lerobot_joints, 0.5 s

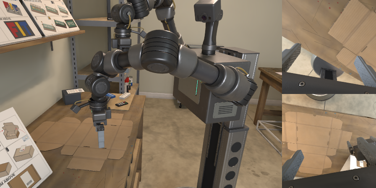R joints 157 -9 -135 88 -27 68 -160, 457 11 1223, 0 0 -100, 0 100 0, 110. L joints 117 13 -122 87 -66 27 -17, 577 148 984, 0 0 -100, 0 -100 0, 110. Torso joints 692. Base. Camera 638 909 1437, -26 -90 -35, -96 27 3
{"right_j1.pos": 157.3, "right_j2.pos": -8.8, "right_j3.pos": -134.9, "right_j4.pos": 87.9, "right_j5.pos": -27.1, "right_j6.pos": 67.6, "right_j7.pos": -160.5, "right_grip.pos": 100, "left_j1.pos": 116.8, "left_j2.pos": 13.0, "left_j3.pos": -122.0, "left_j4.pos": 87.2, "left_j5.pos": -65.6, "left_j6.pos": 27.5, "left_j7.pos": -17.3, "left_grip.pos": 100, "t1.pos": 692.4, "forward.pos": 0.0, "left.pos": 0.0, "turn_left.pos": 0.0}

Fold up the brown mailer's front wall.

{"right_j1.pos": 157.3, "right_j2.pos": -8.9, "right_j3.pos": -134.9, "right_j4.pos": 87.8, "right_j5.pos": -27.2, "right_j6.pos": 67.6, "right_j7.pos": -160.4, "right_grip.pos": 100, "left_j1.pos": 116.8, "left_j2.pos": 13.1, "left_j3.pos": -122.0, "left_j4.pos": 87.4, "left_j5.pos": -65.5, "left_j6.pos": 27.3, "left_j7.pos": -17.2, "left_grip.pos": 100, "t1.pos": 692.3, "forward.pos": 0.0, "left.pos": 0.0, "turn_left.pos": -13.5}
